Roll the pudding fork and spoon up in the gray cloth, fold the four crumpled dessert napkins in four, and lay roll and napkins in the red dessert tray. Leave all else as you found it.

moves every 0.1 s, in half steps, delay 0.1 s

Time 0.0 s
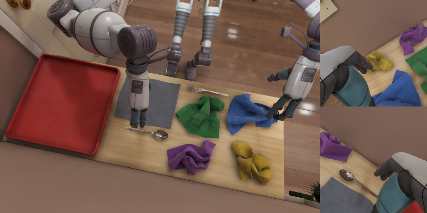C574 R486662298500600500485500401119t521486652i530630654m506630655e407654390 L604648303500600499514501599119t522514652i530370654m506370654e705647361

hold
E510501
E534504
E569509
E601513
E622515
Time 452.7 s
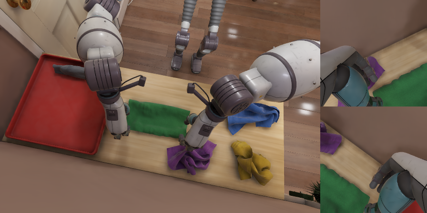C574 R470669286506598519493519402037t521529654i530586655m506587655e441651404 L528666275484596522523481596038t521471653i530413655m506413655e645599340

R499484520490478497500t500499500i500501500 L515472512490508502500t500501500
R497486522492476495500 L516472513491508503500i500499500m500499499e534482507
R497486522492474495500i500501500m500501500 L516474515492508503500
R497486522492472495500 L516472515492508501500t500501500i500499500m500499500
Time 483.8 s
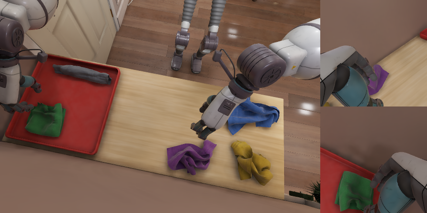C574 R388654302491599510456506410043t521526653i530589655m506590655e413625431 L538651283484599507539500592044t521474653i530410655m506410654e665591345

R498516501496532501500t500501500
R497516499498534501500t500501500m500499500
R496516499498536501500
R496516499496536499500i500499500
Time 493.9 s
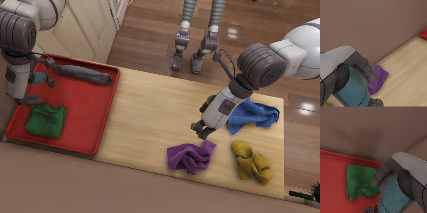C574 R398653307503599517436515424052t522522653i530594654m506595655e414626429 L538651283484599507539500592044t521474653i530410655m506410654e665591345

R510490503503482497500t500501500i500499500m500499500
R507492502501486497500
R503496501502492499500
hold
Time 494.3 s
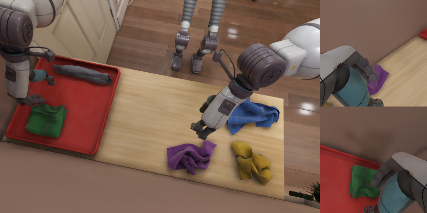C574 R400651308502598519446516418049t522524653i530593655m506594655e414625430 L538651283484599507539500592044t521474653i530410655m506410654e665591345

R500500500
hold
hold
R510500498497496499500t500503500i500497500m500497500
R521498494497492499500t500508499i500495499m500497499
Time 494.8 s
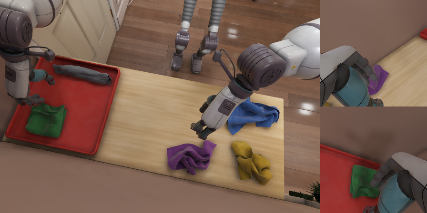C574 R400651308502598519446517418050t522523653i530593655m506594655e414625430 L538651283484599507539500592044t521474653i530410655m506410654e665591345

R531498493496490499500t500501500i500499500m500498500
R535498491496490499500t500503500i500497500m500498500
R537498491496488499500t500498500i500500501m500499500
R537498491495486498500t500499500
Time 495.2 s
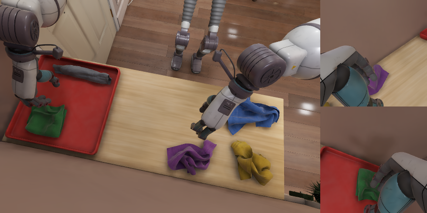C574 R406650306501599516452515414043t522527653i529590654m506591655e414626430 L538651283484599507539500592044t521474653i530410655m506410654e665591345

R542496491495486498500
R543498490495486498500
R547496489495484498500
R547498489493482498500e500502500
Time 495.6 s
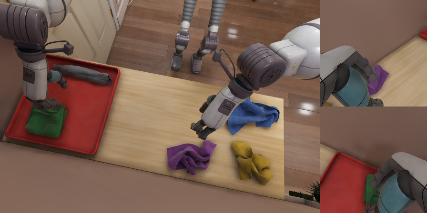C574 R414650304500599513461512409043t522526653i529590655m506590654e414628430 L538651283484599507539500592044t521474653i530410655m506410654e665591345

R549498488494482500500e500502500
R549498488493482498500
R553496487495482498500
R551496488495482498500
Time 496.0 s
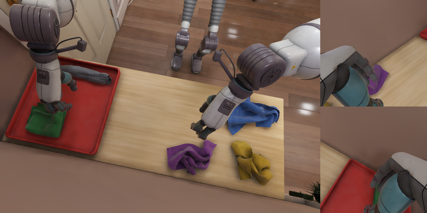C574 R424649302499600508473508404043t522526653i529590655m506590654e415629430 L538651283484599507539500592044t521474653i530410655m506410654e665592345

R553498487495482498500
R553498487493482498500
R555496486493482498500 L502500499
R552496485495482498500 L504502499500502500500
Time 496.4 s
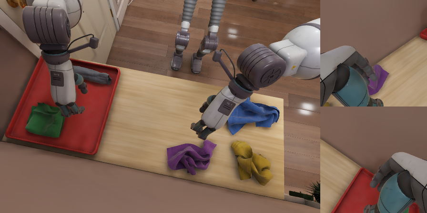C574 R435648299499600504486504401043t522526653i529590655m506590654e416631428 L538651283484599507539500592044t521474653i530410655m506410654e665591345

R552498485497480497500 L508502497498504501500
R552498485495480498500 L509502497498506501500
R552500485496482499500 L513502495499506498500
R548498485497482499500 L515504494499508498500
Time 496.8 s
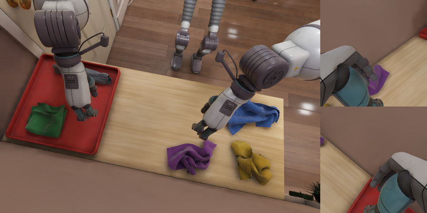C574 R446648296500600501499501400043t522526653i529590655m506590654e418633425 L539651283485599507542500591044t521474653i530410655m506410654e666592345

R548500485499482498500e511502479 L518506491497510499500
R547500483499482498500 L520508491497510499500
R545502483498482501500 L522506490499510498500
R544502482497482499500 L524506491499512498500
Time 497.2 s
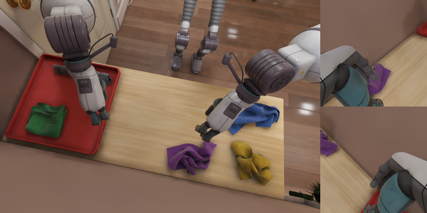C574 R455648292500600500512500401043t522526653i529590655m506590654e421634421 L543652281486599506548501588044t521474653i530410655m506410654e669593346

R546504481499482498500 L528506490497514497500
R546506479500480500500 L529508487497514497500e520500508
R549508476500480500500 L529508487497514499500e517498506
R549512476500480500500 L531508486499516498500
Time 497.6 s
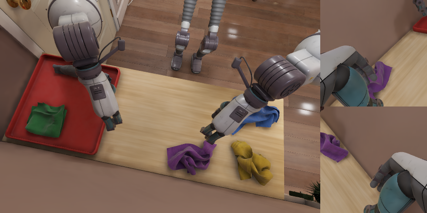C574 R465649288500600499525499403043t522526653i529590655m506590654e425636415 L549653279489599506556501583044t521474653i530410655m506410654e672593347

R550510473500478500500 L531506486497516497500
R550512473500478500500 L531508486497516497500
R549514471499478498500 L532510488497516497500
R549518471500478500500 L533510486497516497500
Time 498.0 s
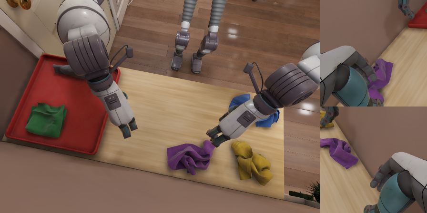C574 R475651283500600500539500408043t522526653i529590655m506590654e430637408 L555655276492600505565502576044t521474653i530410655m506410654e676594349

R548518469500478500500e532500465 L531508486497516497500
R548516469500480500500 L531508486499516496500
R545514471500480500500 L531508486499516496500
R547520472500480500500 L532512488497516497500
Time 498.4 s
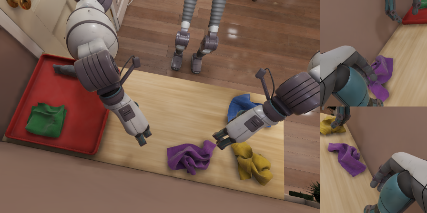C574 R485654277500600500553500415043t522526653i529590655m506590654e437638400 L562657273495600503573501568044t521474653i530410655m506410654e679595351

R545518471500480500500 L531508486497516499500
R543516472500482500500 L529506487497514499500
R540516475500482500500 L526506488499514498500
R536516476498482501500 L524508491497512497500e508500504
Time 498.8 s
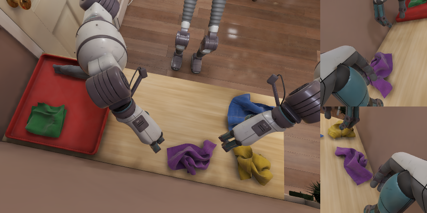C574 R493658271500600500564500423043t522526653i529590655m506590654e444638393 L568659271497600502580502560044t521474653i530410655m506410654e681598352

R532516478497484499500 L524506489497512497500
R532512478499486498500 L523504492497510499500
R529510481500488500500 L521504492499510498500
R526510484500488500500 L517506494499508498500
